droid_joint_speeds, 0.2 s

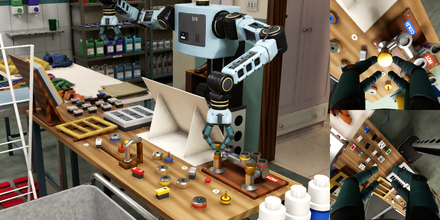R joints 142 100 -117 126 -82 115 74, 321 -400 355, 0 0 -100, -71 71 0, 27, tips 19 -22 131, 19 22 131, -19 22 131, -19 -22 131. L joints 73 81 -94 81 -89 69 140, 426 531 122, 0 0 -100, -77 64 0, 29, tips 18 22 132, 19 -23 131, -19 -15 129, -19 14 130. Torso joints 844. Base. Camera 1361 1524 684, -55 -77 -31, -81 58 -1

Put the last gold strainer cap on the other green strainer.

[0.00, 0.00, 0.00, 0.00, 0.00, 0.00, 0.00, 0.76, 0.000, 0.000, 0.000, 0.000, 0.000, 0.000, 0.000, 0.000, 0.000, 0.000, 0.000, 0.000, -0.10, -0.09, -0.04, -0.12, 0.03, -0.14, -0.04, 0.88, 0.000, -0.007, -0.004, 0.000, 0.011, -0.004, 0.000, 0.010, -0.003, 0.000, -0.008, -0.006, 0.000, 0.000, 0.000, 0.00]
